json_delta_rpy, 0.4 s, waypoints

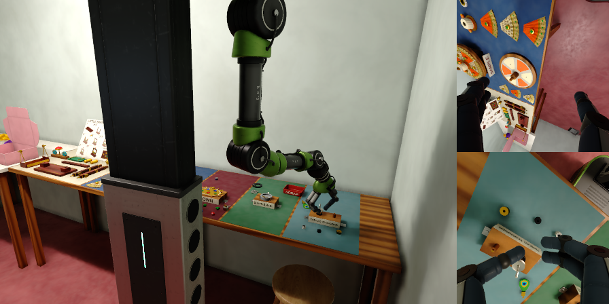R 401 -426 886, 0 0 -100, -60 80 0, 22, tips 0 -20 129, 12 19 130, -12 19 130. L 281 427 1048, 33 34 -88, -94 6 -33, 126, tips 0 75 145, 12 -74 147, -12 -74 147. Base. Camera -689 -454 1441, 89 36 -29, 38 -93 0

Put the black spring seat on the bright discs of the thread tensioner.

{"right": {"position": {"x": -24.4, "y": -1.5, "z": -60.2}, "rotation": {"roll": -0.1, "pitch": 0.2, "yaw": 0.0}, "grip": 0.16, "thumb": {"thumb_x": 0.0, "thumb_y": -0.2, "thumb_z": 0.7}, "index": {"index_x": 0.0, "index_y": -0.8, "index_z": -0.5}, "middle": {"middle_x": 0.0, "middle_y": -1.0, "middle_z": 0.0}}, "left": {"position": {"x": 0.5, "y": 0.0, "z": -0.1}}, "base": {"forward": -0.1, "left": -0.1, "turn_left": 0.0}}
